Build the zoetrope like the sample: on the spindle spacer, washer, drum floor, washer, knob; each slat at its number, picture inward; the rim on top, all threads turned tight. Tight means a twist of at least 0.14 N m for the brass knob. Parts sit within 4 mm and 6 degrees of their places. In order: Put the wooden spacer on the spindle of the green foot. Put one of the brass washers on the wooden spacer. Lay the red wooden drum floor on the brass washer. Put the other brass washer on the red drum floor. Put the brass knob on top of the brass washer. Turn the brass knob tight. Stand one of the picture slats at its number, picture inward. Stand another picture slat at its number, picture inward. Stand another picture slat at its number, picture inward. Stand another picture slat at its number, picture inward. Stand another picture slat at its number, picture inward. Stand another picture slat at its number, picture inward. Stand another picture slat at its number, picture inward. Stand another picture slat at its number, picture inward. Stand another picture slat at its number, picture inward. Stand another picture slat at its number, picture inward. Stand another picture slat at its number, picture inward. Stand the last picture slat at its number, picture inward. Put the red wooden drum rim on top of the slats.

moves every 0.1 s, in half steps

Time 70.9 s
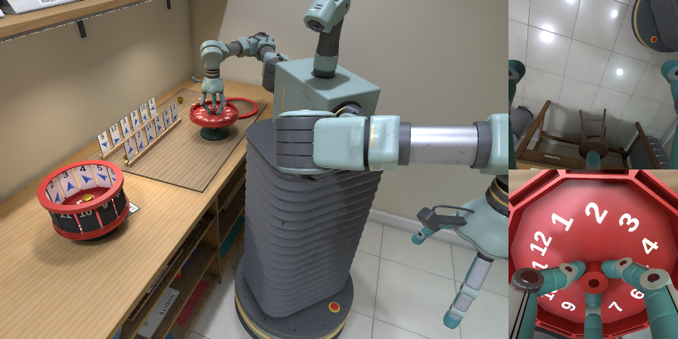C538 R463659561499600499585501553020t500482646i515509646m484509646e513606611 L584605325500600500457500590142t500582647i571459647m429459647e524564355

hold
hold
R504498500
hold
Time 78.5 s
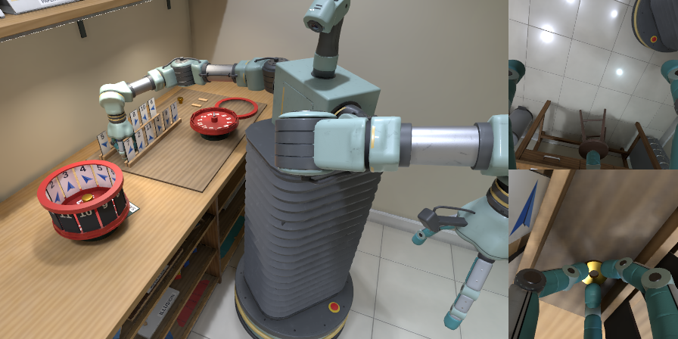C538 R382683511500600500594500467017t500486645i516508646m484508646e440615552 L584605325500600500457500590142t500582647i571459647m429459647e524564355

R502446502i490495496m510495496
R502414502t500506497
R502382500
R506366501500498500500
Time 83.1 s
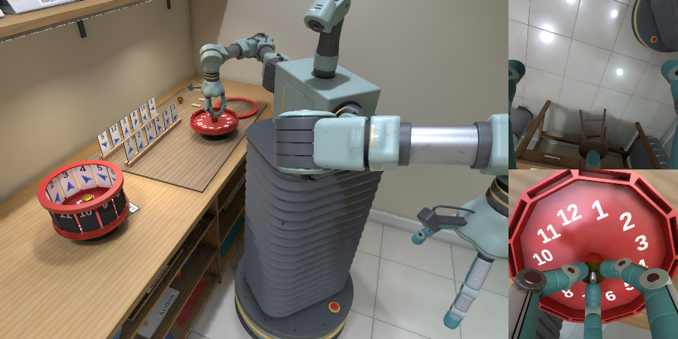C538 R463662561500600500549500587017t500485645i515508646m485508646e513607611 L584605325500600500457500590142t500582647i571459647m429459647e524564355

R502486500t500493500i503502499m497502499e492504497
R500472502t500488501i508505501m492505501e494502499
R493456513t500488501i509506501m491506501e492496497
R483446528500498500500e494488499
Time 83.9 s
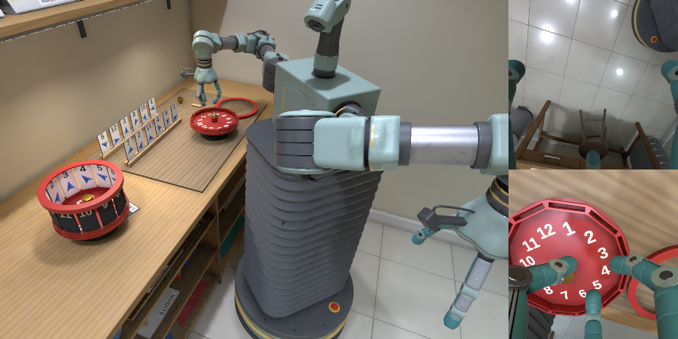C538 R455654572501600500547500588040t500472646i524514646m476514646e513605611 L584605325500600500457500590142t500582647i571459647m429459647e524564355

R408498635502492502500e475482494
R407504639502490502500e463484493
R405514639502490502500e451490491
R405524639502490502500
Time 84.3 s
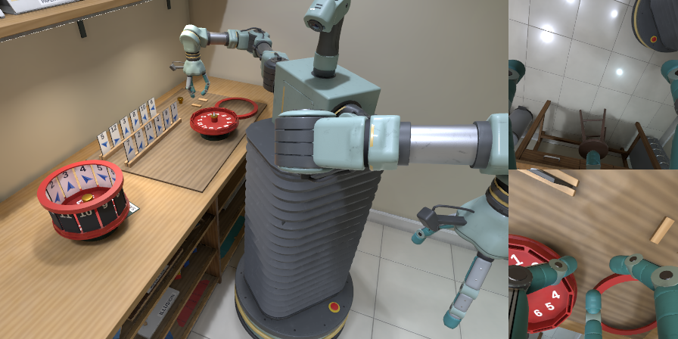C538 R439655596501600499542500591040t500472646i524514646m476514646e508602610 L584605325500600500457500590142t500582647i571459647m429459647e524564355

R406536637502490502500
R408546635502490502500
R415550626502490502500
R421550618502492502500
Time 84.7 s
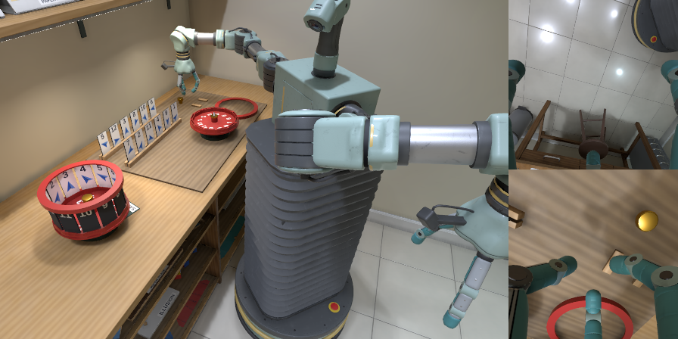C538 R424662617501600499537500593040t500472646i524514646m476514646e495602607 L584605326500600500457500590142t500582647i571459647m429459647e524564355

R431544603502492502500
R440538588
R456532564502494502500
R472528541
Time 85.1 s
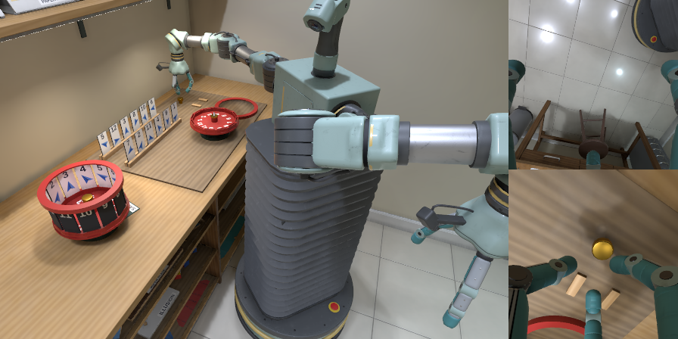C538 R415669630501600499534501594040t500472646i524514646m476514646e478604599 L583604326500600500457500590142t500582647i571459647m429459647e524564355

R486520521
hold
R500502504502500502500
hold
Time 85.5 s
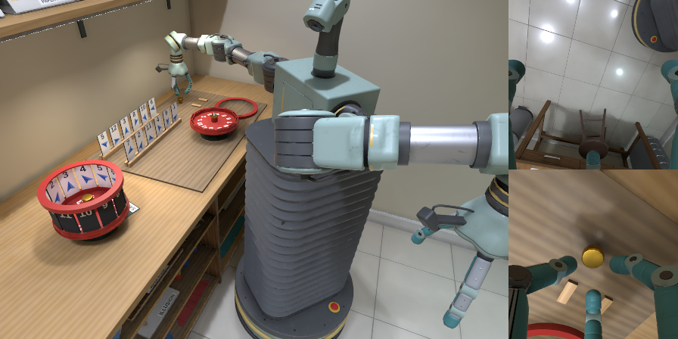C538 R414671632500600500533500594040t500472646i524514646m476514646e473605596 L584605326500600500457500590142t500582647i571459647m429459647e524564355

hold
hold
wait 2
R504496496
hold
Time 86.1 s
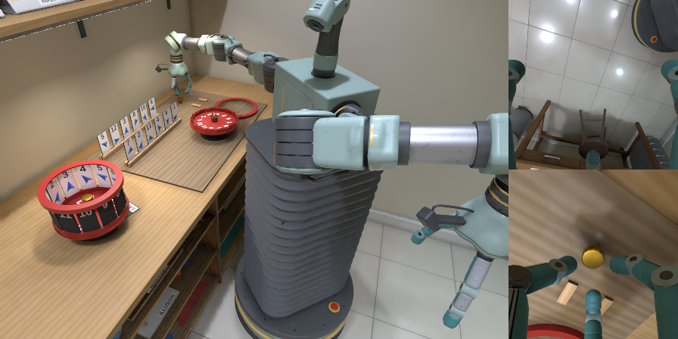C538 R414671632500600500534500594040t500472646i524514646m476514646e474605596 L584605326500600500457500590142t500582647i571459647m429459647e524564355

hold
hold
hold
R500504498
R498510498t500503499i496497499m504497499
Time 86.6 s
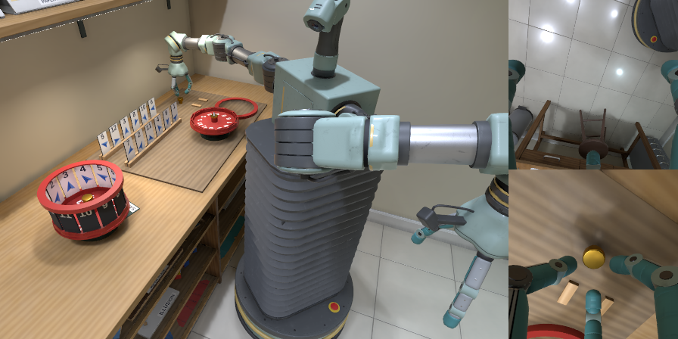C538 R414671632500600500534500594040t500472646i524514646m476514646e474605596 L584605326500600500457500590142t500582647i571459647m429459647e524564355

R498520498t500502500i498499500m502499500
R498526498i497498499m503498499
R498530500i500500501m500500501
R498530500t500502499i497498499m503498499
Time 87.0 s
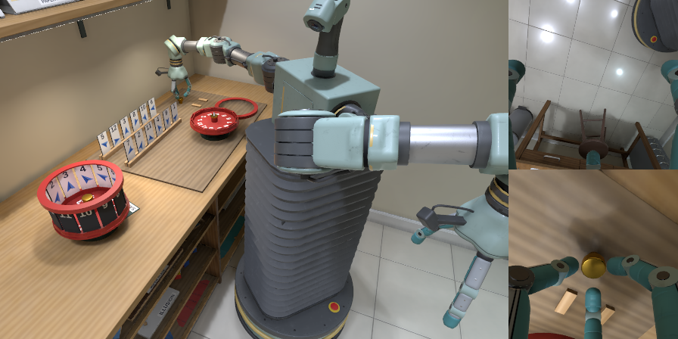C538 R413675632500600500534500594034t500474646i521512646m479512646e472607595 L584605326500600500457500590142t500582647i571459647m429459647e524564355

R500528500t500499500i501501500m499501500
R500522498t500500501m499501501
R502514500i502501501m498501501
R502506498
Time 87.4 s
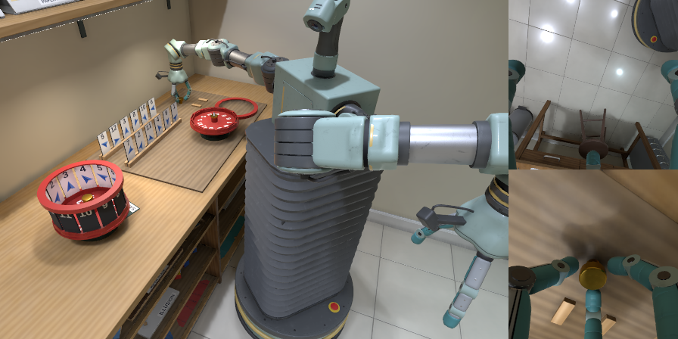C538 R412680632500600500534500594035t500474647i522513646m478513647e470609593 L584605326500600500457500590142t500582647i571459647m429459647e524564355

hold
hold
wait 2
Rt500506500i496498500m504498500
hold
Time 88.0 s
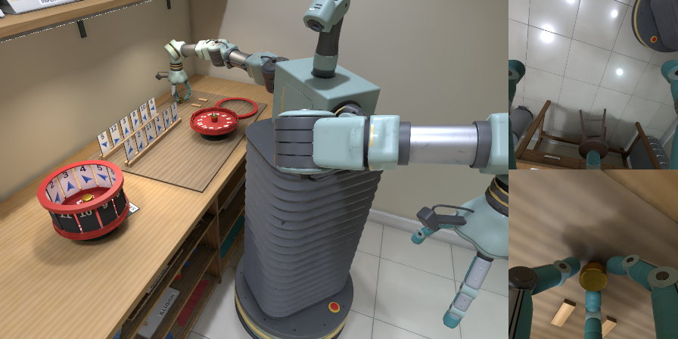C538 R412680632500600500534500594031t500478647i521512647m479512647e470609593 L584605326500600500457500590142t500582647i571459647m429459647e524564355

Rt500506500i495497500m504497500
Rt500501500i495497500m502499500
Ri495497500m500500499
Rt500506497i494497497m507496497
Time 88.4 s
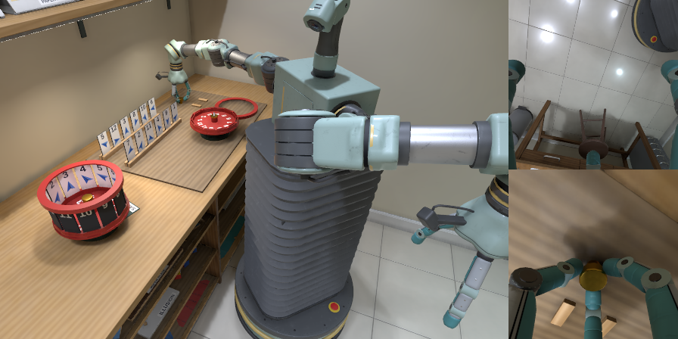C538 R412680632500600500534500594027t500479647i518510647m480511647e470609593 L584605326500600500457500590142t500582647i571459647m429459647e524564355

Rt500511495i491495494m512493494
Rt500512495i490494494m514492494
Rm513492494
Rt500510496
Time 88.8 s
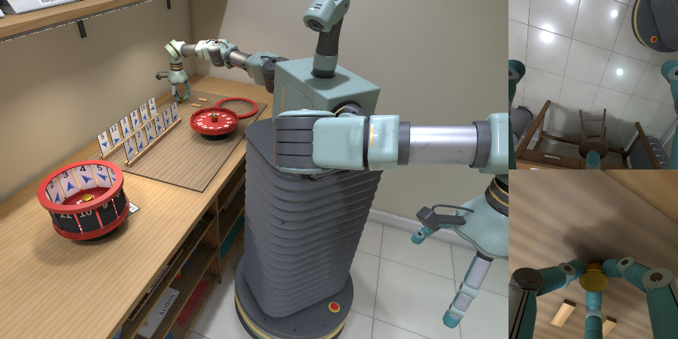C538 R412680632500600500534500594024t500481646i517510646m482511646e470609593 L584604326500600500457500590142t500582647i571459647m429459647e524564355

R504488500m512492494
R504478500
R508456495500494500500
R513430487500486500500
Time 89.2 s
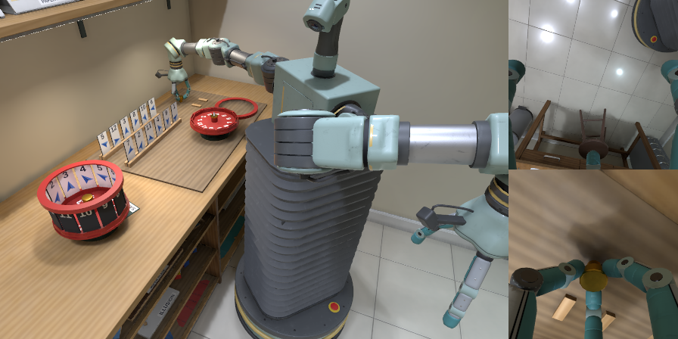C538 R413677632500600500532500595024t500481646i517510646m482511646e471608594 L583604326500600500457500590142t500582647i571459647m429459647e524564355

R521400472500472500500
R534374455500456500500t500511495i488494494m513490493
R550368435500442500500t500512495i486493493m515489492
R565376418502432502500t500514494i485492492m517489491e597486551
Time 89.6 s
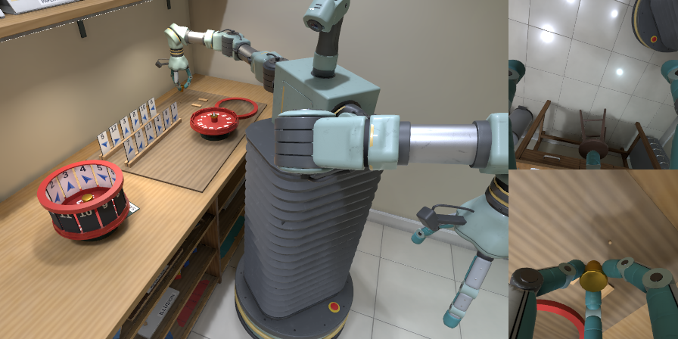C538 R418659624500600500509500600024t500481646i517510646m481511646e482603601 L584604326500600500457500590142t500582647i571459647m429459647e524564355

R579402398502428502500e599494545
R591432381500428500500t500513494e600502539
R600460366500428500500m517488491e593504531
R607480359500430498500e587506526
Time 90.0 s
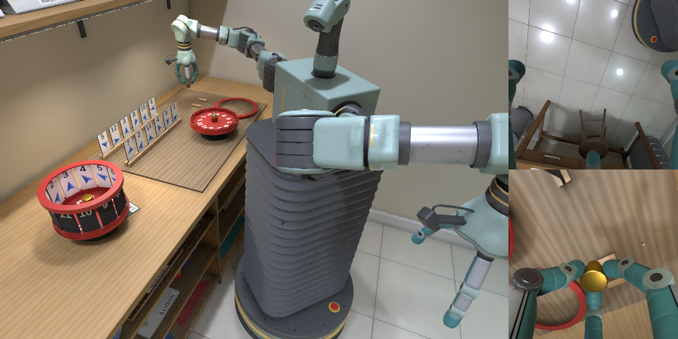C538 R431648606499600501470498596023t500482646i517510646m482511646e499602608 L584604326500600500457500590142t500582647i571459647m429459647e524564355

R609494355500430498500e574508519
R611498353498430496500e562508514
R611502353498430496500e549508507
R609506355498430496500e533508505
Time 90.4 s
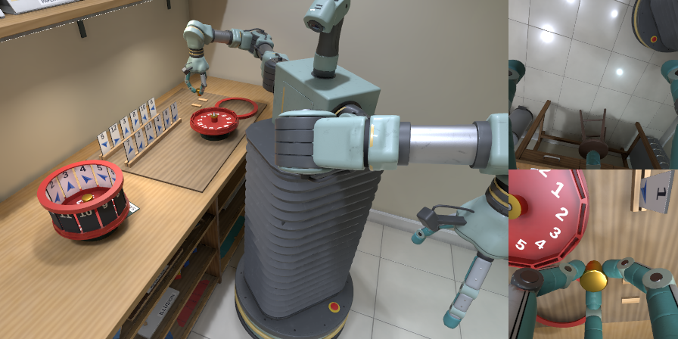C538 R447648584499600502437498578023t500482646i517510646m482511646e510603610 L584605326500600500457500590142t500582647i571459647m429459647e524564355

R604512364498434498500e520510502
R593516379498442498500e508510501
R577518402498452498500e500512500
R558516428498464496500
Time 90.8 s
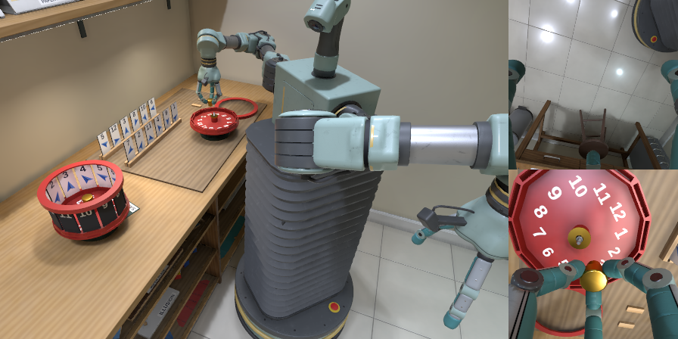C538 R461651566499600502417498555023t500482646i517510646m482511646e513605611 L584605325500600500457500590142t500582647i571459647m429459647e524564355

R538510454498476496500
hold
hold
hold
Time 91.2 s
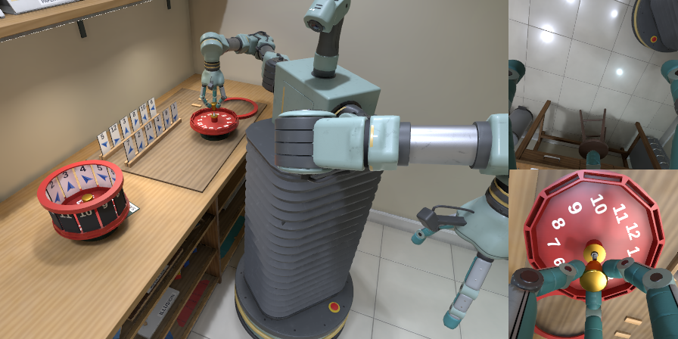C538 R464652561500600501413500549023t500482646i517510646m482511646e512606611 L584605325500600500457500590142t500582647i571459647m429459647e524564355

R502498498
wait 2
R502498500
R502502498
R502504498502500500500
R500508496
